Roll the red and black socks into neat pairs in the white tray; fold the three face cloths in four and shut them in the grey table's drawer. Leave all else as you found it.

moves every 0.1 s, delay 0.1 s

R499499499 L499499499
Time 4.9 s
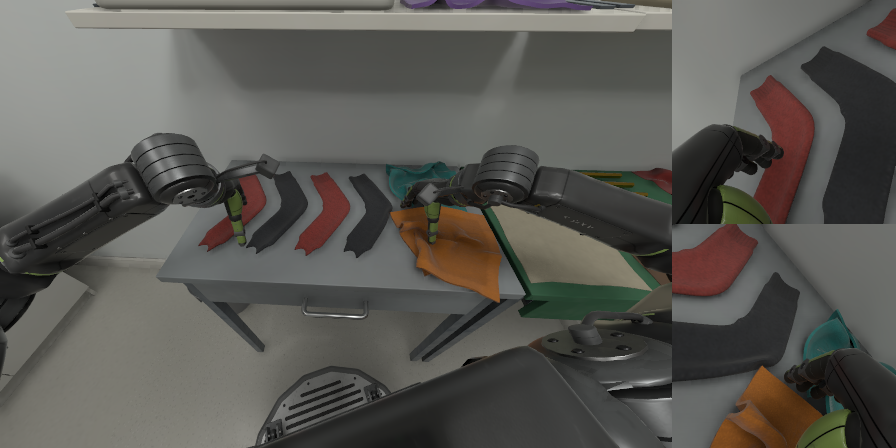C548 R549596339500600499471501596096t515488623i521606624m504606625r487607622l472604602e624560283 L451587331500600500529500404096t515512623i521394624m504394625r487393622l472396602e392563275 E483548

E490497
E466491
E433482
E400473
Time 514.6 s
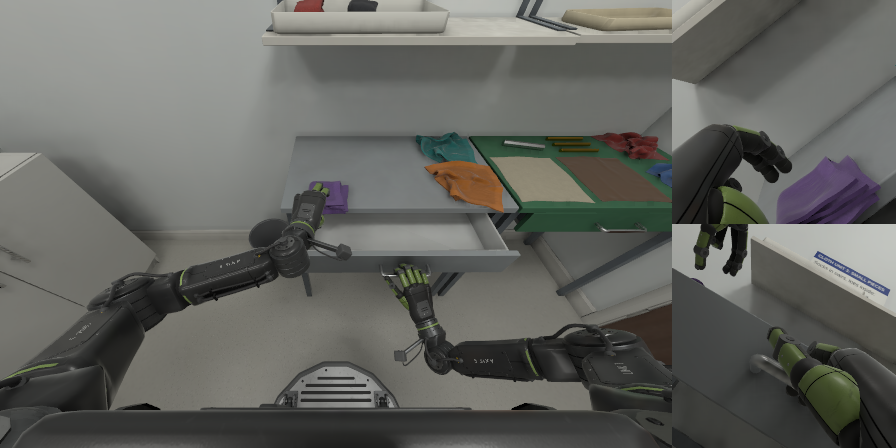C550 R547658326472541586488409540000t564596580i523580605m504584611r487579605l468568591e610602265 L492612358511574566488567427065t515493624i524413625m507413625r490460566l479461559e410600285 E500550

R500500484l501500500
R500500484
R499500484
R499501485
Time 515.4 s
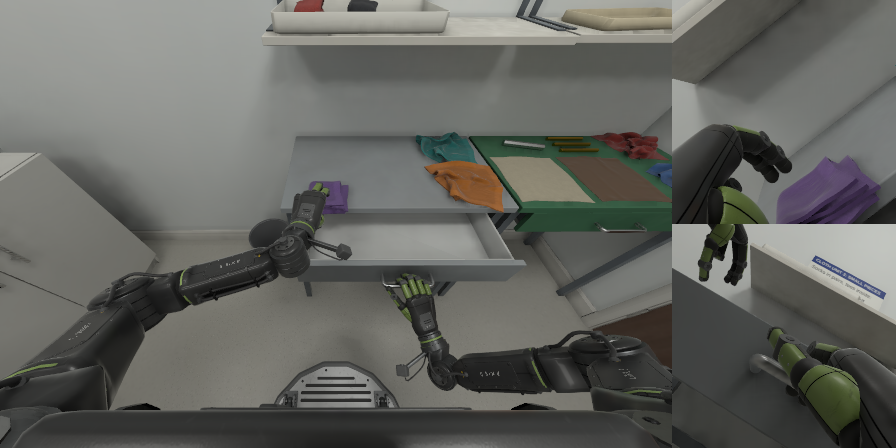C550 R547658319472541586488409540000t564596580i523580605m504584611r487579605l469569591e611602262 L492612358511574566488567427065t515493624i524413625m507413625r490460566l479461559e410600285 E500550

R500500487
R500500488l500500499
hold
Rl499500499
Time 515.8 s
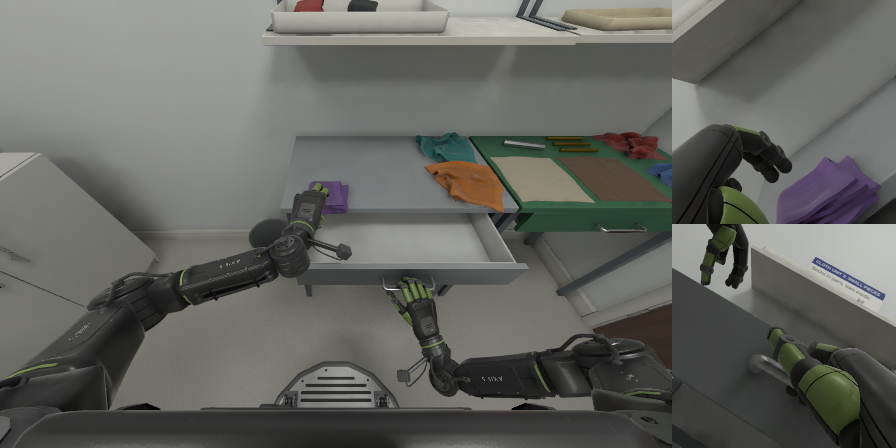C550 R547658317472541586487409540000t564596580i523581605m504584611r487579605l468569591e611602261 L492612358511574566488567427065t515493624i524413625m507413625r490460566l479461559e409600285 E500550

hold
hold
R500500491
R500500489
R500500487i501494497
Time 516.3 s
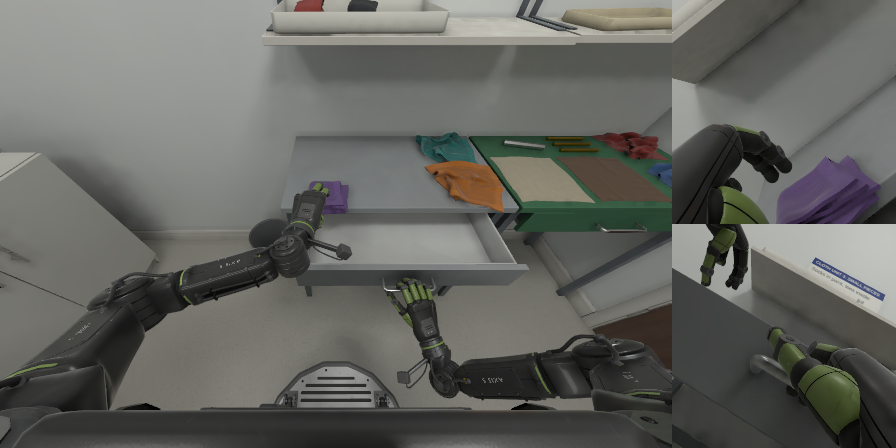C550 R547658316472541586488409539000t564596580i523581605m504584611r487579605l468569591e611602261 L492612358511574566488567427065t515493624i524413625m507413625r490460566l479461559e410600285 E500550

R500500486l501499500
R500500485
R500501485
R500501486
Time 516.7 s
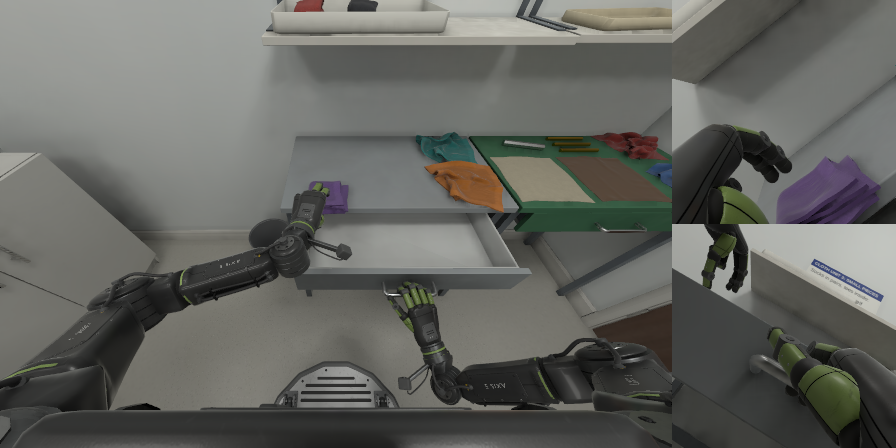C550 R547658313472541586488409540000t564596580i523580605m504584611r487579605l468568591e612603259 L492612358511574566488567427065t515493624i524413625m507413625r490460566l479461559e409600285 E500550

R500500487
hold
Ri500495497
hold
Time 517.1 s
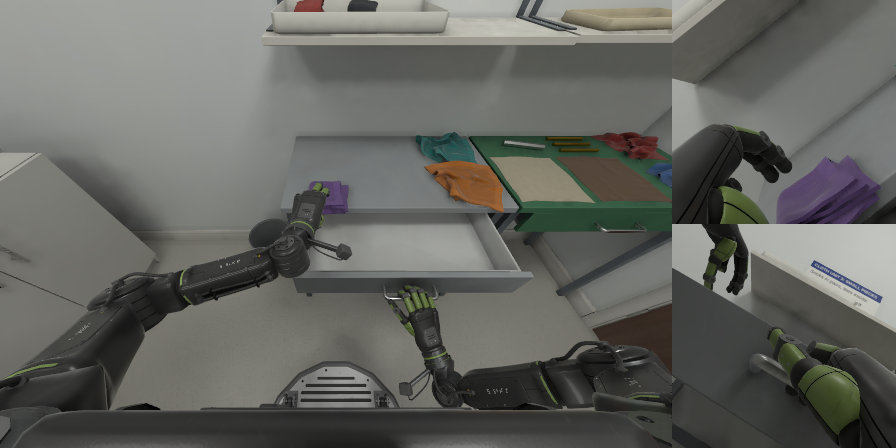C550 R547658311472541587488409539000t564596580i523580605m504584611r487579605l469568591e612603259 L492612358511574566488567427065t515493624i524413625m507413625r490460566l479461559e410600285 E500550

hold
R500497497 L501502501501499500500t500501500i500499500m500499500
R500494500 L503506504502498500500t500502500m500498500
R500490500i500496498 L504508505502498500500
R500486498l500501500 L504508505502498500500i500499500
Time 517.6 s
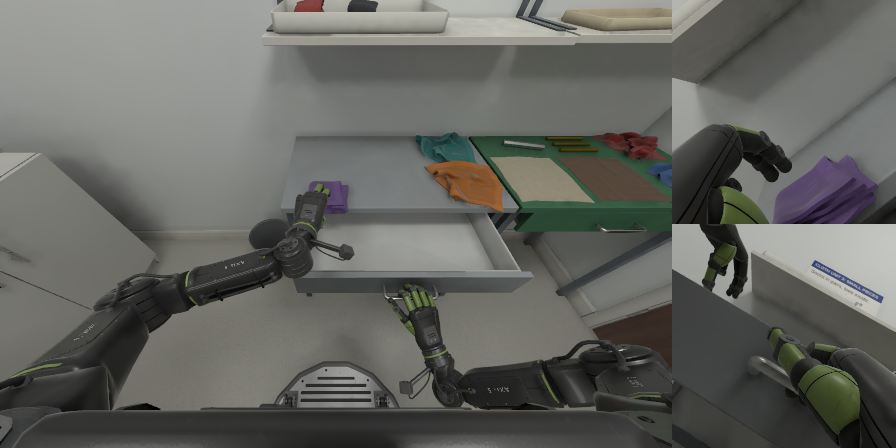C550 R547655312472541586487409539000t564596580i523577604m504584611r487579605l469568591e613602259 L493614361510573568489568428068t515495624i524412625m507412625r490460566l479461559e412602285 E500550

R499484497i500500499 L503508506502498500500
R500486498 L503507506502498499500t500501500i500498500m499499500e507502502
R500486500i500503501 L503506507502498499500
R500486499i500504502 L503506508t500501500m500498500
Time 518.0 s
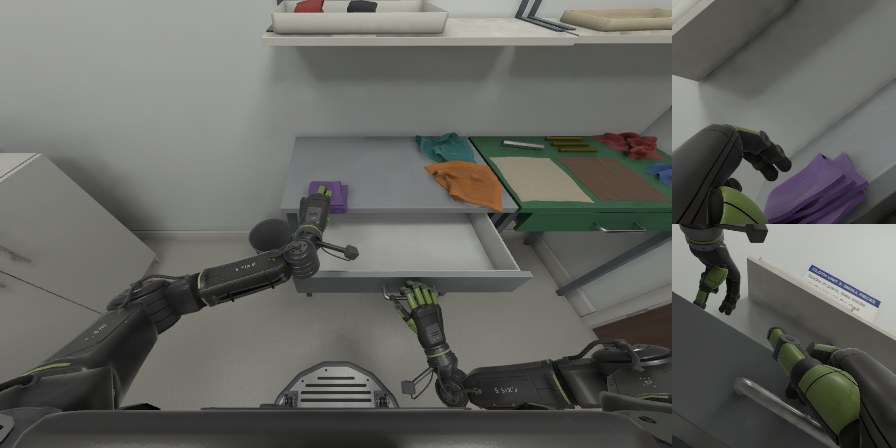C549 R547650312472541587487409539000t564596580i523578603m504584611r487579605l469569591e616598259 L495618364508571570492571430070t515495624i524411625m506411625r490460566l479461559e415604286 E500550

R499487497499500499500e506491501 L502507507501499500500m500499500
R499487496498500499500e507490501 L502506507502499500500t500502500i500499500m500499500
R500486495497501499500 L502505508502499500500
R500487494497501499500 L501504509i500498500m500498500
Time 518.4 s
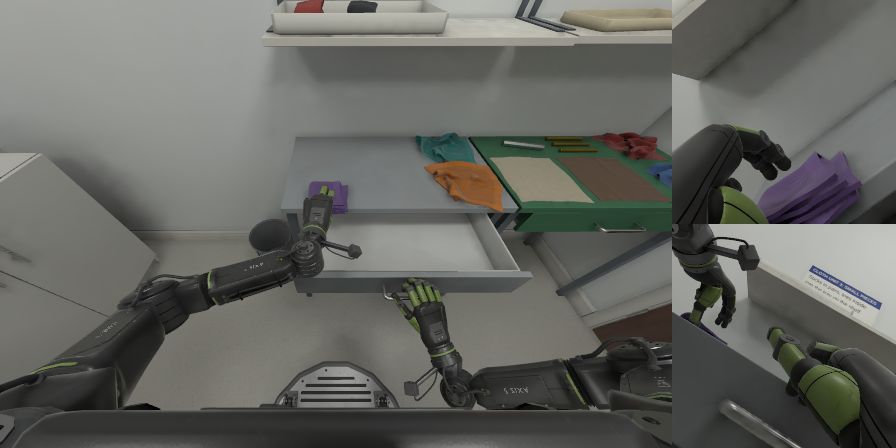C549 R547645310473544586486410542000t564596580i523580605m504584611r487579605l469569591e619594258 L496621367507570571493572431072t515497624i524410625m506410625r490460566l479461559e418605287 E500550

R500487495497500499500 L501503510501500499500
R500487496497500499500 L501503510502500499500t500502500
R500486497497501499500 L500503510
R500486499497501499500 L500502510501500500500i500499500m500499500
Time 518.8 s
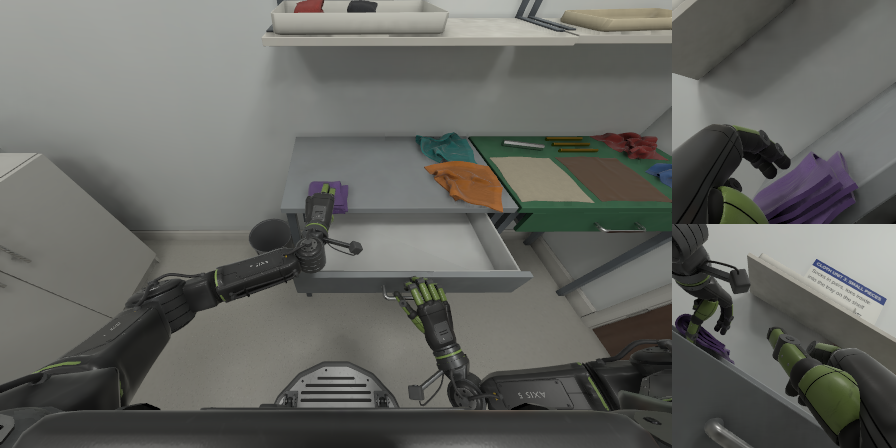C549 R548640308474548584485412546000t564596580i523580605m504584611r487579605l469569591e622590256 L496622372507568573493573432075t515498624i524409625m506408625r490460566l479461559e421605288 E500550

R500486500496500499500 L500502510
R500486501496500499500 L500502509501500500500i500499500m500499500
R500486501496501499500 L500502509
R500486502496501498500 L500501509501500500500t500499500i500501500m500502500
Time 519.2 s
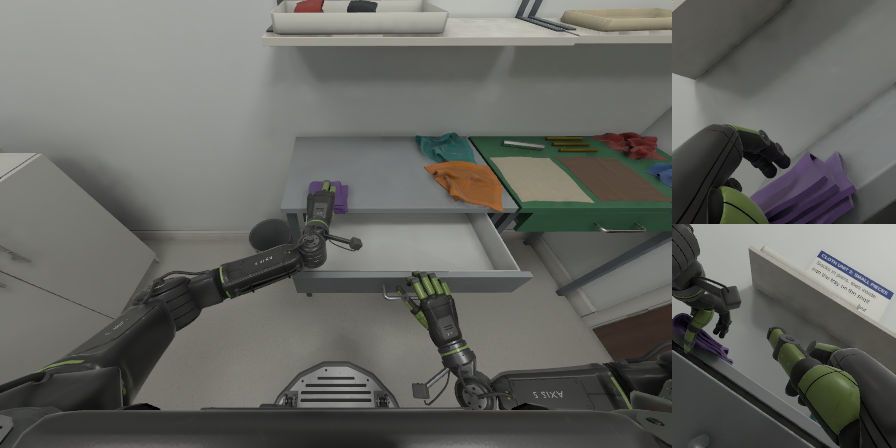C549 R548635309476554581485416552000t564596580i523580605m504584611r487579605l469569591e625585255 L497624376507567573493574433076t515499624i524408625m506407625r490460566l479461559e423605289 E500550

R501486503495501498500 Lm500502500
R501486503495501499500 L499498500t500498500i500502500m500501500
R500486503495501499500 L499497497t501493500i500504500m500502500
R500486503496500498500 L499497497t500495500i500505500m500505500
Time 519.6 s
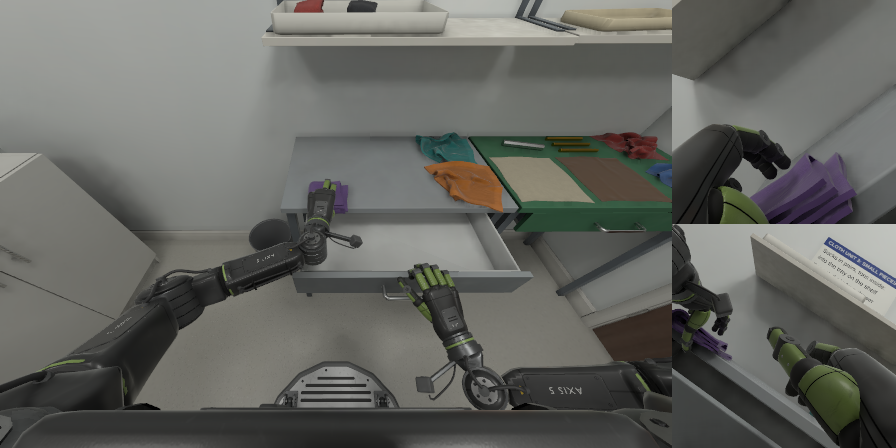C549 R549629310478560577484420558000t564596580i523580605m504584611r487579605l469569591e628580254 L497623377507567574493574433072t515496624i524410625m506409625r490460566l479461559e423605289 E500550

R501486504496500498500 L499497498t500494500m500503500
R501487504495501499500 L499497498i500504500m500504500e498497502
R501487504495501499500 L499497498t500495500m500501500
R501486504496500499500 L498497498t500491500i500506500m500504500r500500498l500500498
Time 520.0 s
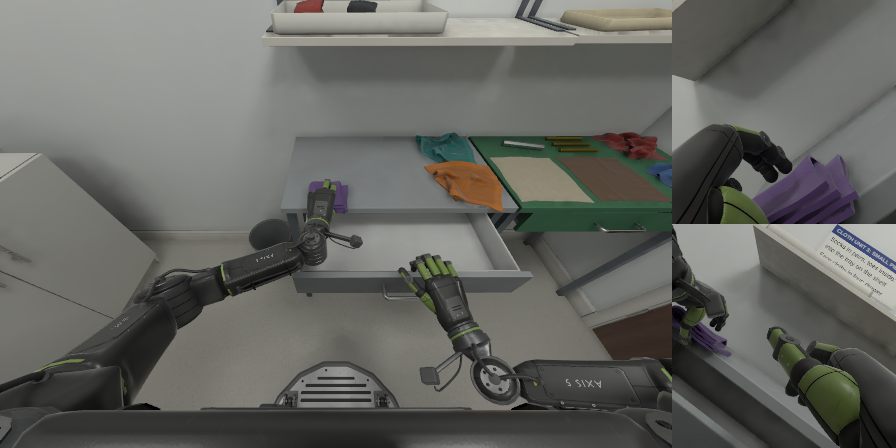C549 R549624312480566572482425564000t564596580i523580605m504584611r487579605l469569591e630574252 L497623377507567574493574433061t515490624i524415625m506414625r490460566l479461559e423604289 E500550

R500486505496500499500 L498497498t500499500i500501500m500501500r500500501l500500501
R500487505496500499500 L499497498t500495500i500504500m500504500r500500499l500500499
R501488505496500498500 L499498498t501491499i500506500m500506499r500500498l500500498
R501488505496500498500 L499498498l501500497
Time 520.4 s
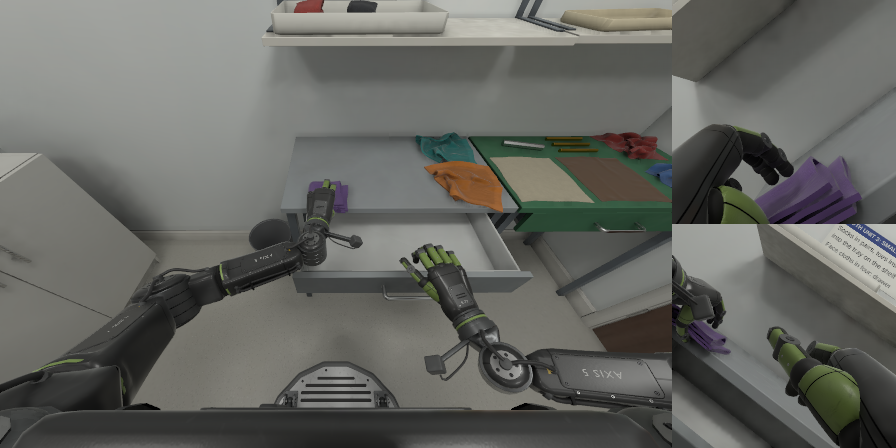C549 R550619314481571568481430569000t564596580i523580605m504584611r487579605l469569591e632570251 L497622376507567574493574433050t515484624i524420625m506418625r490460565l479461558e422604289 E500550

R500489505 L499497498t500500501i500503500m500504500r500500502l500500502
R500492504498500500500 L499497498t500499500i500501500m500501500r500500502l500500502
R500496503 Lt499504501m500502501r500500502
R499498501 Lr500500501l500500501
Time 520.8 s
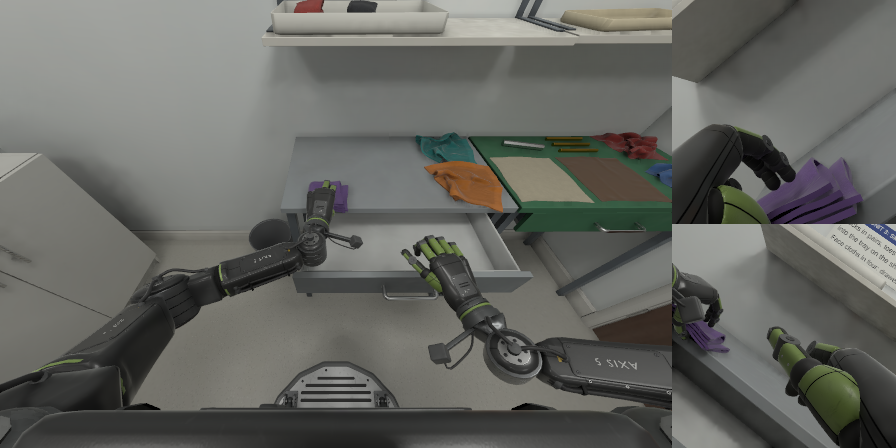C549 R551616316482574565480432571000t564596580i523580605m504584611r487579605l469569591e632567250 L497621375507567574493574433044t515481624i524423625m506422625r490460565l478461559e422604289 E500550

Lt500502500
Li500499500
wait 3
R498499499
hold
hold
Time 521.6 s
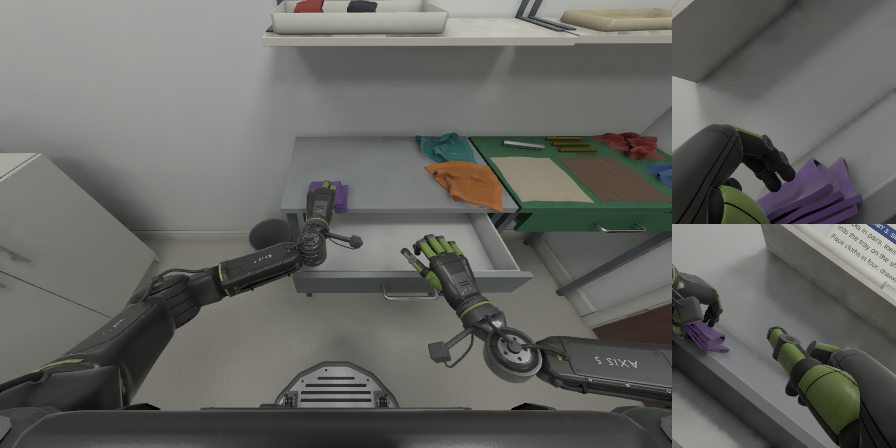C549 R550616316482574565481432571000t564596580i523580605m504584611r487579605l469569591e632567250 L497621375507567574493574433045t515483624i524423625m506423625r490460566l478461560e422604289 E500550

hold
R500497504499500499500 L499498499t500498500i500501500m500501500
R500494509 L499498498t500493499i500503500m500503499r500500498l501500498
R500493511499500499500 L498498497t500496500i500504500m500504500r499500500l501500500
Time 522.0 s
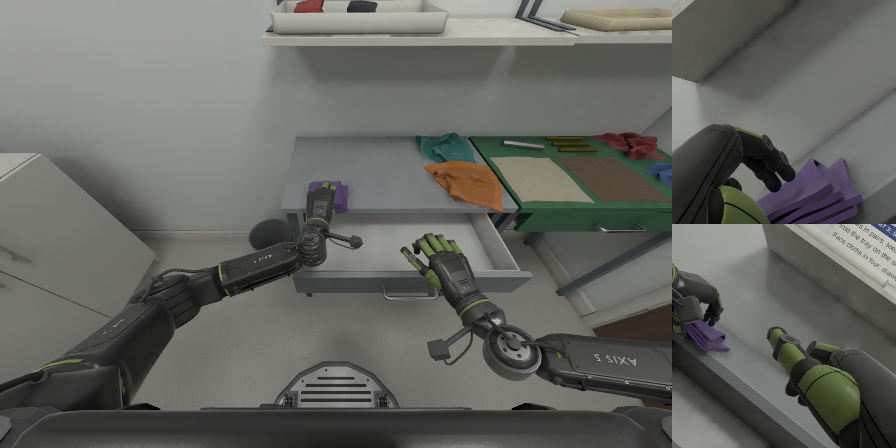C549 R550615318482574565480433572000t564596580i523580605m504584611r487579605l469569591e632567251 L497621375507567574493574433043t515481624i524424625m506424625r490460566l479461559e422604289 E500550

R500493510498500499500 L498498497t500499500i500500501m500501500r499500500
R500492510498500499500 L499497498500500499500t500496500i500502500m500503500r500500499l500500499
R500492509498500500500 L499498498t500497500i500505500m500504500r501500500l500500501
R501493509498500500500 L499498498
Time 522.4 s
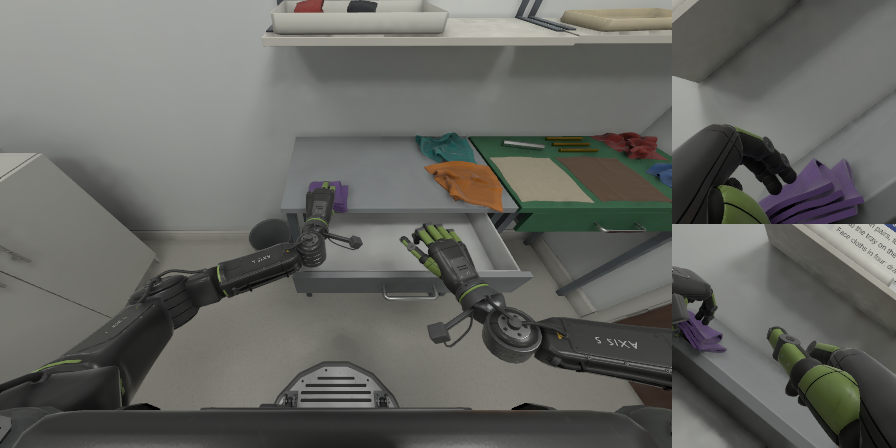C549 R551613323483577562480436574000t564596580i523580605m504584611r487579605l469569591e632565252 L496621374508567574494574433033t515477624i524428625m506429625r490460565l479461559e421604289 E500550

R500493510498500499500 Lt500497500i500505500m500504500r500500501l500500501
R500493510498501499500 L499498498i500505500m500504500
R500493510498500499500 Li500505500m500504500
R500493510498500499500 Lt500497500i500505500m500504500
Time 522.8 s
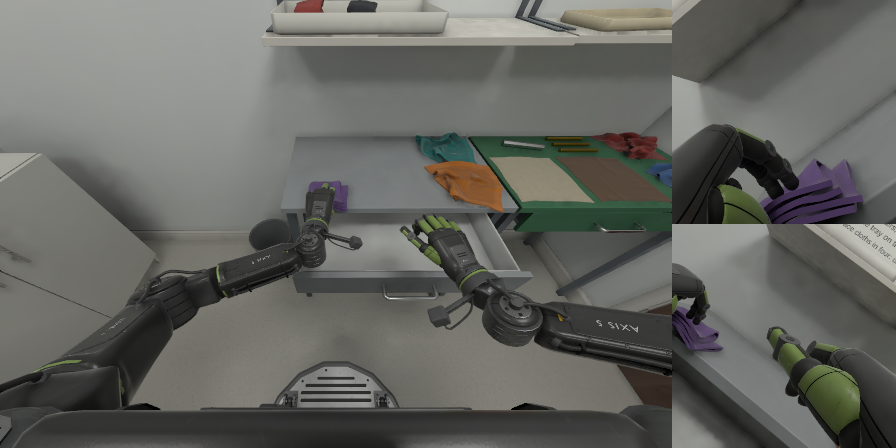C549 R551610327484579559479438576000t564596580i523580605m504584611r487579605l469569591e632564253 L496620374508567574494574433026t515474624i524434625m506433625r490460566l478461560e421604289 E500550

R501493510498500499500 L499499498i500505500m500504500
R500493510498500499500 Lt499497500m500504500
R500493510498500499500e500493507 Lt499497500i500505500m500504500
R500494510498500499500e499495507 L499498499t500496500m500504500
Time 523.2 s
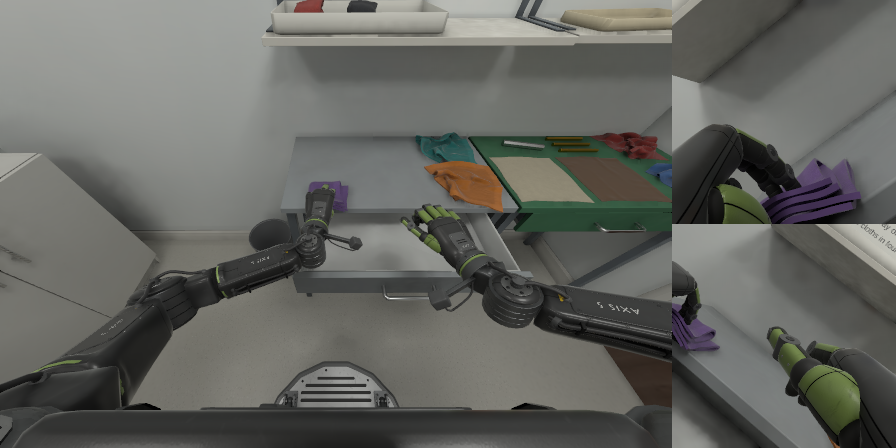C549 R552608332485581557478441578000t564596580i523580605m504584611r487579605l469569591e632562255 L496620374508567574494574433019t515472624i524439625m506438625r490460566l478461560e421604288 E500550

R500494510498500499500 Lt500496500i500505500m500505500
R500494510497500500500 L499498498t500496500m500505500
R501493510497500500500 L499499498t500496500i500506500m500505500
R501494510498500499500 Lt500495500i500506500m500506500
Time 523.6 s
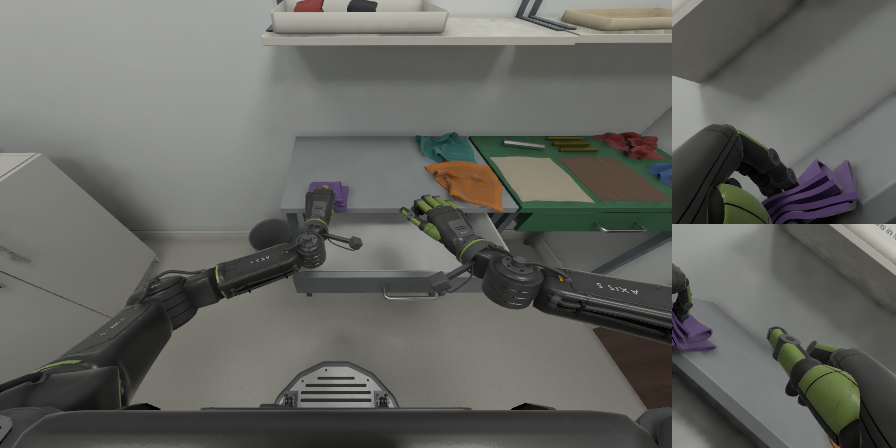C549 R553606337485583553478445580000t564596580i523580605m504584611r487579605l469569591e632561257 L496620373508567574494574433012t515469625i524442626m506442626r490460566l478461560e420604288 E500550

R500494510498500499500 Lt500494500i499507499m500506499
R500494510498500499500 Lt500498500i499508499m500507499
R501493511498500499500 Li499508498m500508499
R501494511497500499500 Lt500497499i499508498
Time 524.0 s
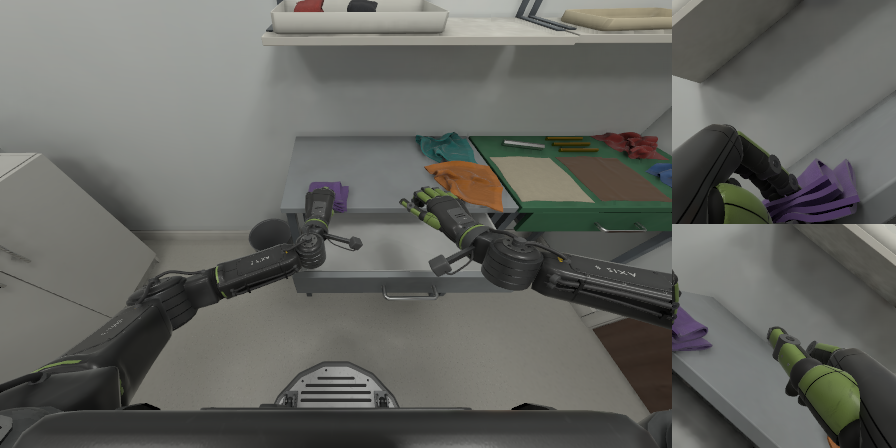C549 R553604341486585550477448582000t564596580i523580605m504584611r487579605l469569591e631560260 L496620373508567574494574433010t515472626i525447626m506446627r490460566l478461560e421604288 E500550

R500495510 Lt500493498i499505498m500506498
R499496505499500500500 Lt500486497i498505498m500505497r500500499l500500499
Lt501480495i497507497m499507495r500500497l501500497
Lt502476493i497507497m499509494
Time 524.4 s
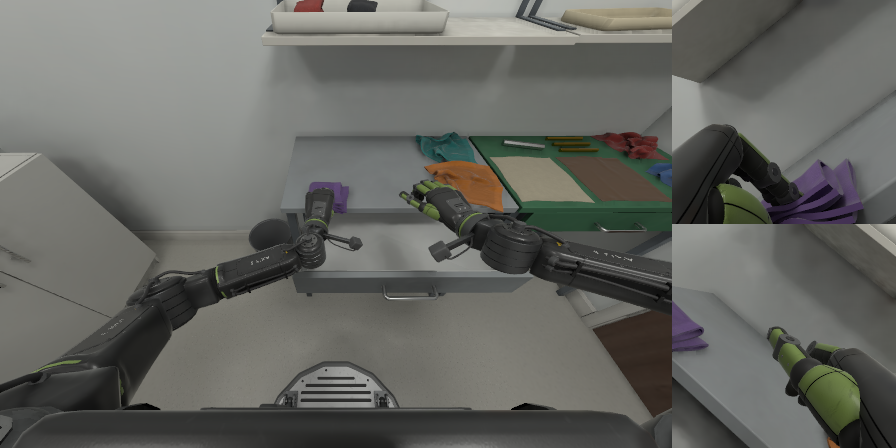C550 R553603344487587548477450583000t564596580i523580605m504584611r487579605l469569591e630559262 L496620373508567574494574433009t515473626i524451625m507448627r490460565l478461559e420604288 E500550

Lm499509495r500500497
Li498508497r500500497l501500497
hold
L499495499502500500500r500500497
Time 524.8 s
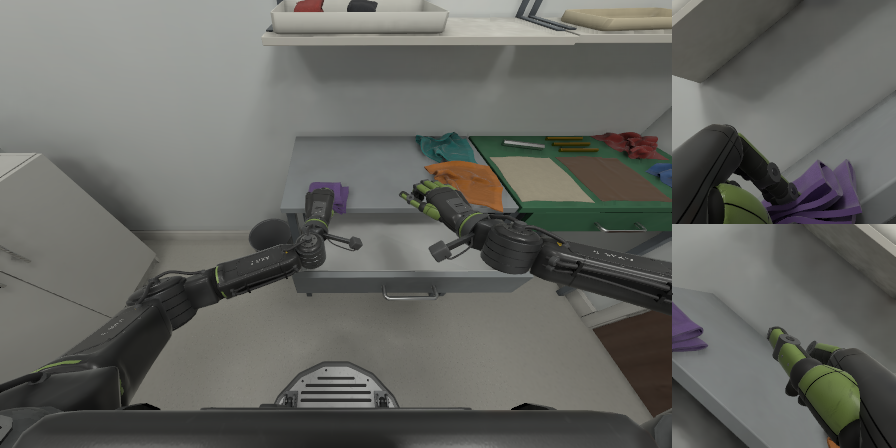C550 R553603344487586548477450583000t564596580i523580605m504584611r487579605l469569591e630559262 L496620373508567574494574433008t515472626i523450625m507448626r490460561l479461555e420604288 E500550

L499490498504500500500r500499497l500500498
L499486496504500499500l500500498
L499485496504500499500r500499498l500500498
L499486495504500500500r500499498l500499498e497496502
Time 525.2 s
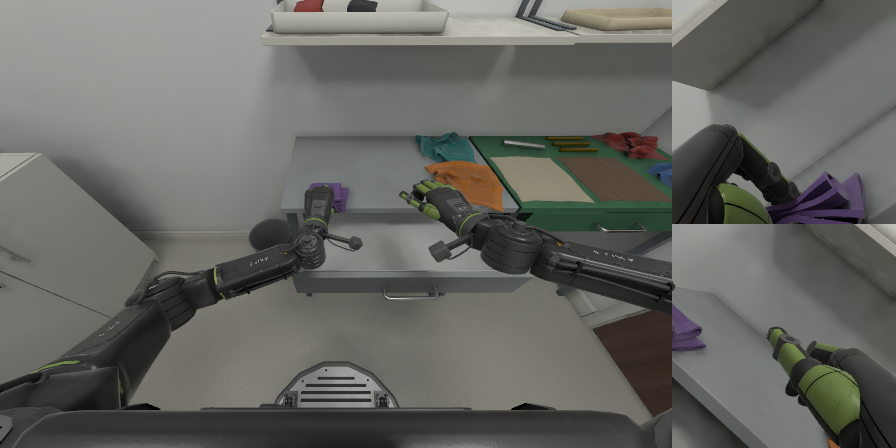C550 R553603344487586548477450583000t564596580i523580605m504584611r487579605l469569591e630559262 L496615372508563577494578437008t515471625i524450626m507448626r490459558l479461553e420604288 E500550

L500487494504500500500
L501487493r499499499
L501487492502500500500r499499499l500499499
L501487491503500500500
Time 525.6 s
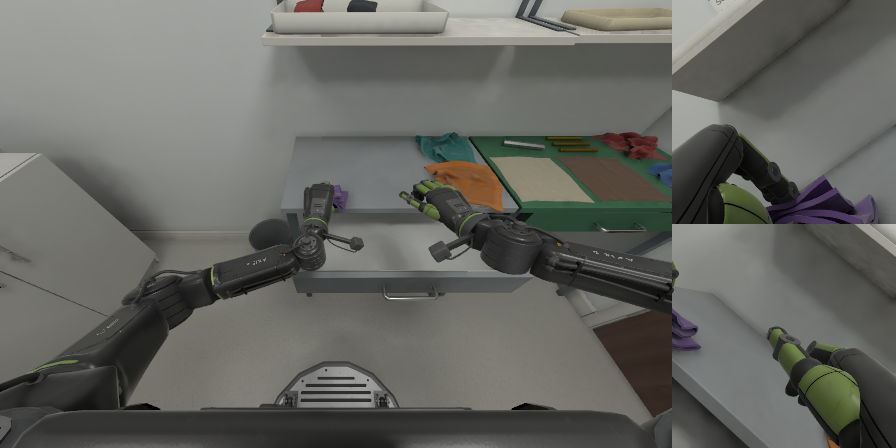C550 R553603344487586548477450583000t564596580i523580605m504584611r487579605l469569591e630559262 L497610370508560580494580440008t515471625i524450626m507448626r490458557l478459552e419604288 E500550

L501489490r500498499l500499499
L501491489502500500500
L502492488
L502495486
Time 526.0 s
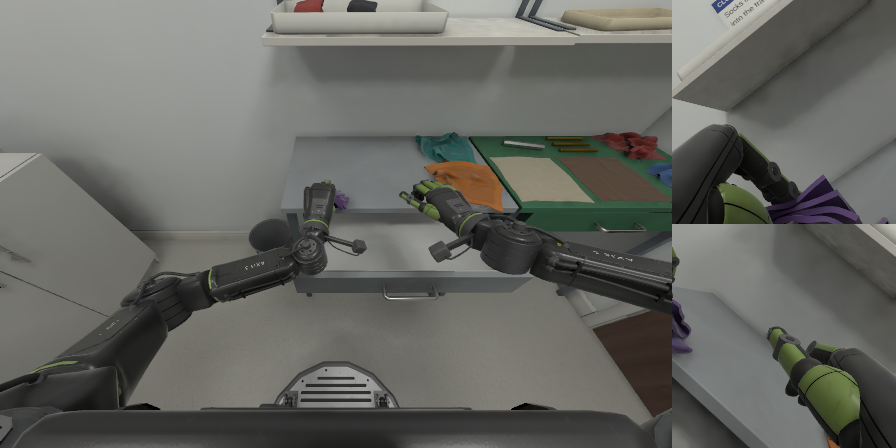C549 R554603344487587548477450583000t564596580i523580605m504584611r487579605l469569591e630559262 L498606365508558581494582443008t515471625i524450626m507448626r490457556l478458551e419604287 E500550

L503497485
L503499486
L503499486501500499500e501502498
L503500486
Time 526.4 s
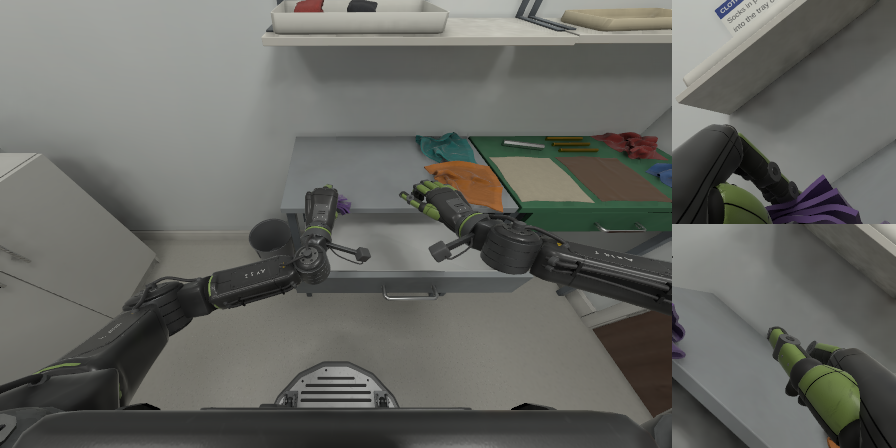C549 R553603344487586548477450583000t564596580i523580605m504584611r487579605l469569591e630560262 L499606360508557582495582443008t515471625i524450626m507448626r490457556l478458551e419606286 E500550

L503500486
L504500486
L504500486
L504501486
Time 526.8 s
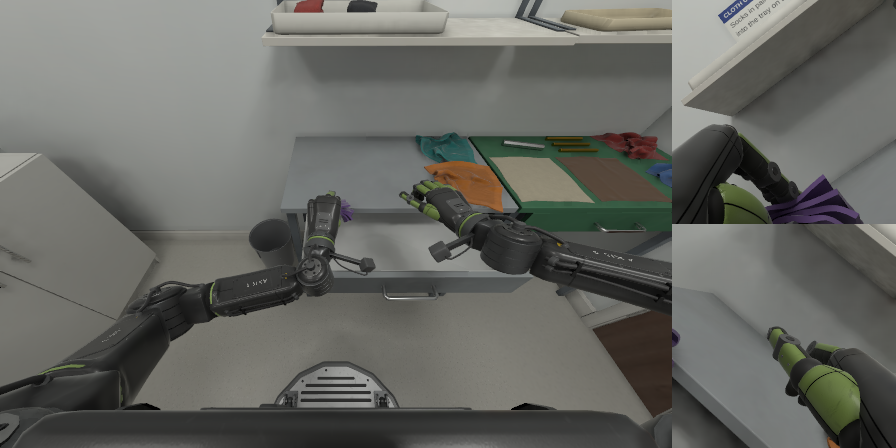C549 R553603344487586548477450583000t564596580i523580605m504584611r487579605l469569591e630560262 L501606354508557582495582443007t515471625i524450626m507448626r490457556l478458551e420608284 E500550

L503502487
L504502488
L505504489499500500500
L504507490e503503499
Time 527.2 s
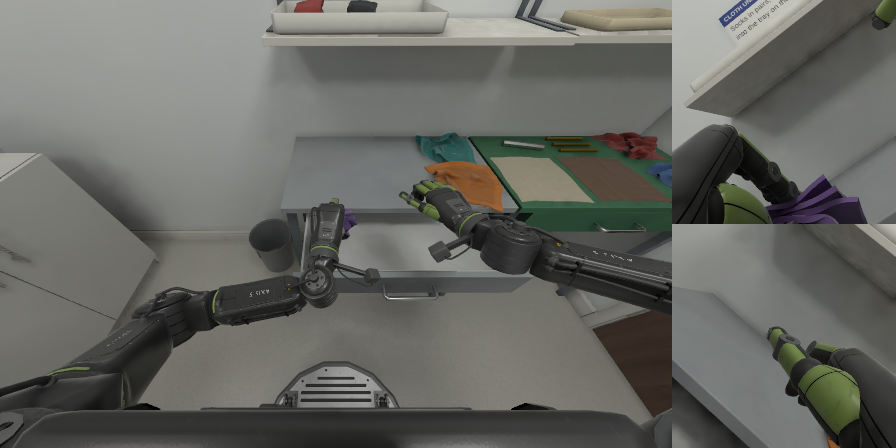C549 R553603344487586548477450583000t564596580i523580605m504584611r487579605l469569591e630560262 L503608349508558581495582443008t515471625i524450626m507448626r490457556l478458551e422610282 E500550

L503509492498500501500
L503511494497500501500
L503512496497500500500
L501509498498500500500
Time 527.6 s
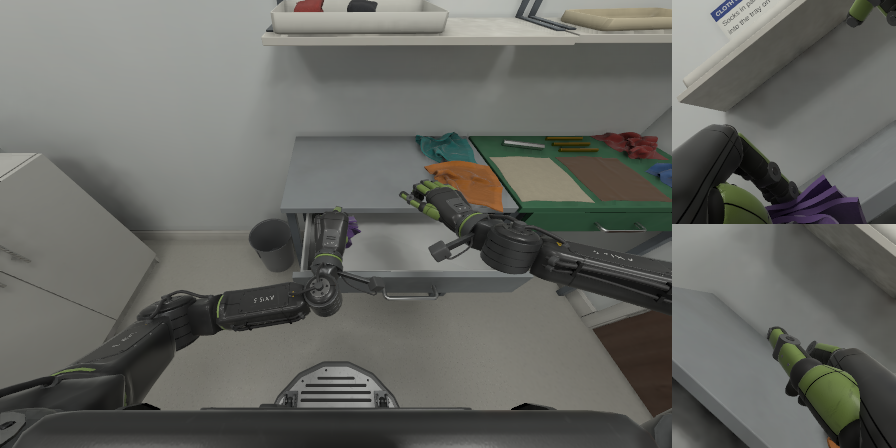C549 R553603344487586548477450583000t564596580i523580605m504584611r487579605l469569591e630559262 L505613346508561579494579440008t515471625i524450626m507448626r490457556l478458551e423612281 E500550

hold
hold
hold
hold
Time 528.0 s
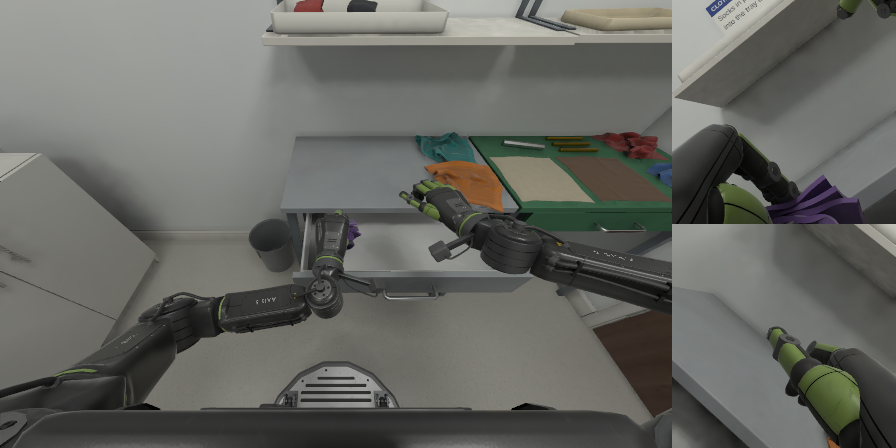C549 R553603344487586548477450583000t564596580i523580605m504584611r487579605l469569591e630559262 L505614346508561579494579439008t515471625i524450626m507448626r490457556l478458551e423612281 E500550

hold
hold
hold
hold
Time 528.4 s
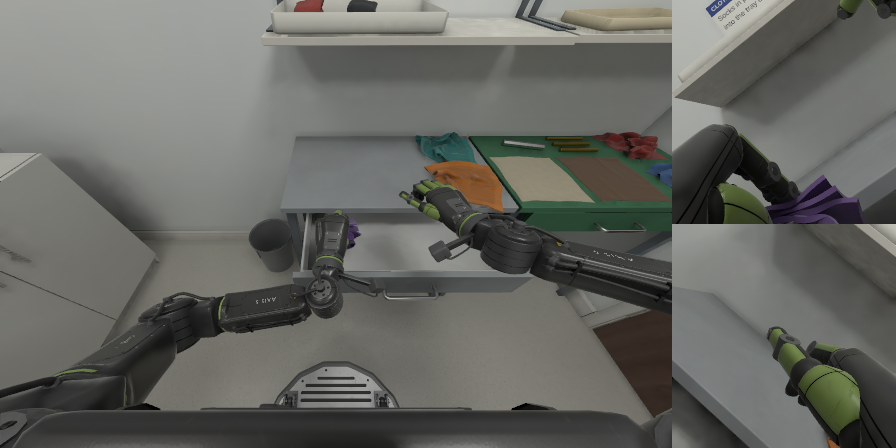C549 R553603344487586548477450583000t564596580i523580605m504584611r487579605l469569591e630559262 L505614346508561579494579439008t515471625i524450626m507448626r490457556l478458551e423612281 E500550

hold
hold
hold
hold
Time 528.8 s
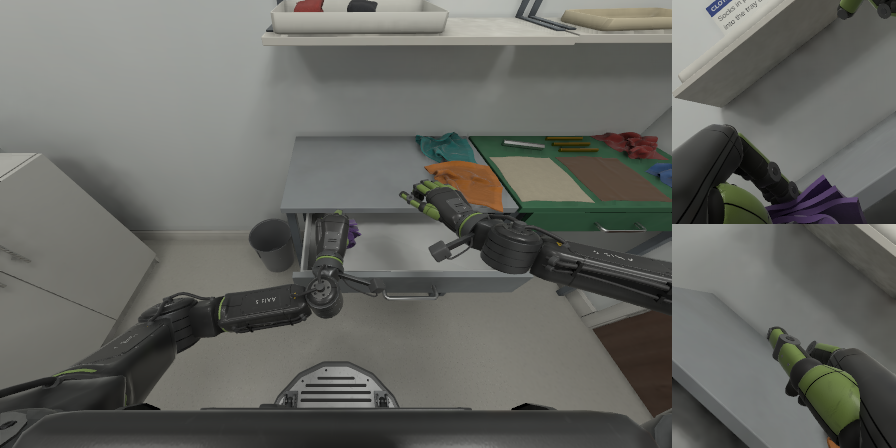C549 R553603344487586548477450583000t564596580i523580605m504584611r487579605l469569591e630559262 L505614346508561579494579439008t515471625i524450626m507448626r490457556l478458551e423612281 E500550

hold
L500502503499500500500
L500506507497500500500
L500507508497500500500
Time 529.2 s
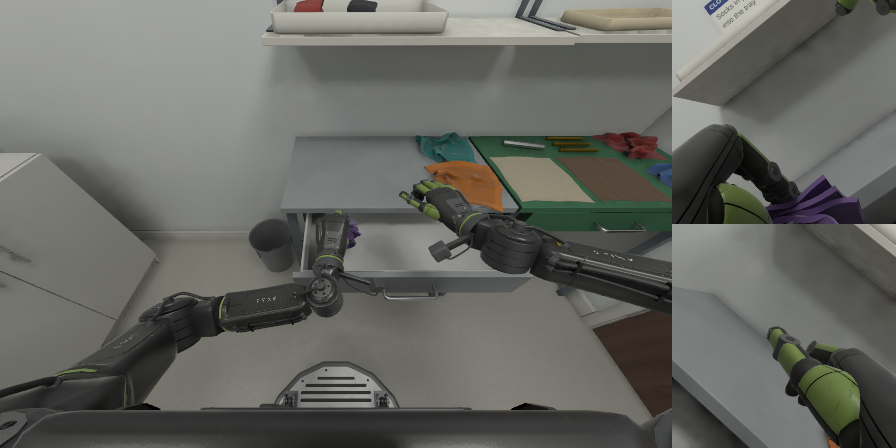C549 R553603344487586548477450583000t564596580i523580605m504584611r487579605l469569591e630559262 L505616348508564577494577437008t515471625i524450626m507448626r490457556l478458551e424612281 E500550

L500506508497500500500
L500506508497499500500
L500506508497499500500
L500506509497500501500
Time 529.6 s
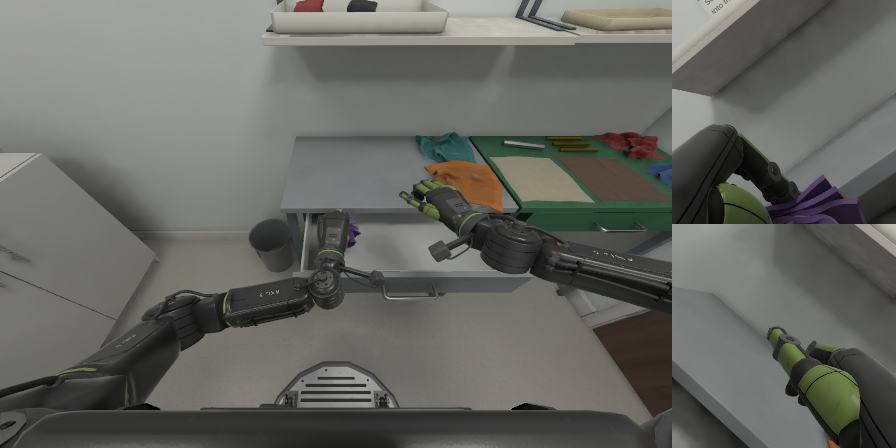C549 R553603344487586548477450583000t564596580i523580605m504584611r487579605l469569591e630559262 L506619352507567574495574433008t515471625i524450626m507448626r490457556l478458551e425612282 E500550

L500505509497500501500
L500505509497499500500
L500505509e503496505
L500505509498500500500
